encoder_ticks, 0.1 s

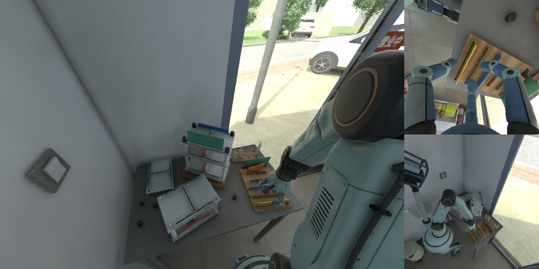R joints 41 12 137 12 27 -36, 236 -212 133, 1 1 -100, 96 -27 0, 47, tips 0 -40 147, 24 14 147, -23 13 147. Torso joints 286. Base. Camera 52 183 747, 72 -24 -65, -31 -95 0
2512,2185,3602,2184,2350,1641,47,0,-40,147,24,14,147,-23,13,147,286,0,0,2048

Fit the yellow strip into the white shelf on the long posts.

2557,2263,3573,2203,2305,1539,29,0,-27,147,17,9,147,-17,10,147,286,0,0,2048
